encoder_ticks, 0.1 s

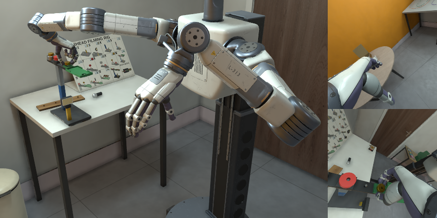R joints 103 10 106 61 37 100 -60, 430 -591 304, 0 0 -100, -99 13 -1, 28, tips 15 24 124, 25 68 125, 7 67 125, -10 43 57, -22 41 51. L joints 69 64 -33 112 70 -99 35, 520 346 433, 0 0 -100, -100 0 0, 96, tips 15 12 123, 21 -106 124, 4 -106 125, -13 -107 122, -28 -104 102. Torso joints 712. Base. Camera 896 992 841, -48 -76 -45, -84 54 0
3224,2162,3257,2737,2474,3182,1367,28,15,24,124,25,68,125,7,67,125,-10,43,57,-22,41,51,2828,2778,1669,3322,2844,923,2441,96,15,12,123,21,-106,124,4,-106,125,-13,-107,122,-28,-104,102,712,0,0,2048

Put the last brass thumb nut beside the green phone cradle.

3249,2053,3264,2895,2420,2953,1088,31,15,24,125,24,69,125,6,70,125,-10,42,62,-21,39,57,2826,2780,1670,3322,2845,925,2440,96,15,12,123,21,-106,124,4,-106,125,-13,-107,122,-28,-104,102,712,0,0,2048
